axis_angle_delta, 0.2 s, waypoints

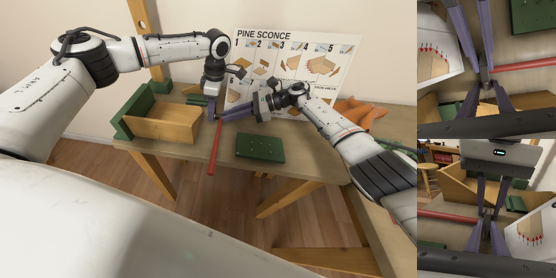R 570 107 20, -16 85 -50, 98 18 -1, 21. L 561 164 16, 0 3 -100, -99 -16 0, 35. Base. Head 20 52. Camera 141 26 418, 58 21 -79, 34 -94 0

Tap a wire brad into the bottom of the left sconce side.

right position: 0.2 -0.6 1.2; rotation: 0.19 -0.93 0.30 0.1; gripper: 0.0
left position: 0.1 -0.2 1.5
base: 0.0 0.0 0.0
head: -0.1 0.0
